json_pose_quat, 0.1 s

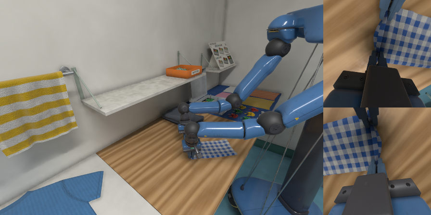R 604 -147 797, -3 29 -96, 100 -4 -4, 8. L 612 -35 797, -6 -29 -96, -100 4 5, 9. Base. Camera 798 629 1408, -5 -91 -41, -99 9 -6
{"right": {"position": [0.604, -0.147, 0.797], "rotation": [0.117, -0.714, -0.684, -0.091], "gripper": 0.008}, "left": {"position": [0.612, -0.035, 0.797], "rotation": [0.121, 0.688, -0.711, 0.085], "gripper": 0.009}, "base": [0.000, 0.000, 0.000]}

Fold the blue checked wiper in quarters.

{"right": {"position": [0.603, -0.147, 0.795], "rotation": [0.120, -0.715, -0.683, -0.089], "gripper": 0.007}, "left": {"position": [0.610, -0.035, 0.794], "rotation": [0.123, 0.688, -0.711, 0.084], "gripper": 0.004}}
